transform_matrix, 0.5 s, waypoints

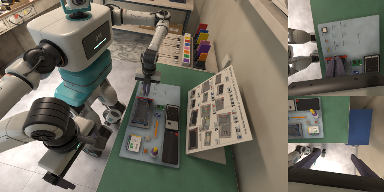R 338 -434 1014, 0 0 -100, 0 -100 0, 128. L 381 39 860, -1 1 -100, 98 19 0, 6. Base. Camera 530 -505 1505, -18 62 -77, 93 35 6
right matrix: 1.000 0.000 0.001 0.338 0.000 -1.000 -0.001 -0.434 0.001 0.001 -1.000 1.014; gripper: 0.128
left matrix: -0.189 0.982 -0.005 0.381 0.982 0.189 0.008 0.039 0.009 -0.004 -1.000 0.860; gripper: 0.006
base: 0.000 0.000 0.000

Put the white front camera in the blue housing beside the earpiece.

right matrix: 1.000 0.000 0.000 0.338 0.000 -1.000 0.000 -0.434 0.000 0.000 -1.000 1.014
left matrix: -0.188 0.982 0.000 0.385 0.982 0.188 0.000 0.003 0.000 0.000 -1.000 0.849; gripper: 0.007
